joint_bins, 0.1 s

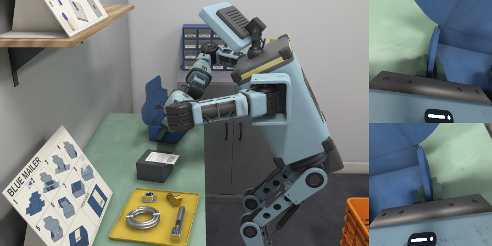R joints 127 27 -115 120 55 -75 107, 499 -107 21, 50 -6 -87, -10 -100 1, 12. L joints 114 34 -99 118 50 -76 84, 521 100 31, 51 -7 -86, -12 -99 2, 16. Torso joints 385. Base. Camera 63 1674 751, 20 -91 -37, -98 -21 0

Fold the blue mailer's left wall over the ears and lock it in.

128 128 128 128 128 128 128 26 128 129 128 128 128 129 128 15 128 128 128 128
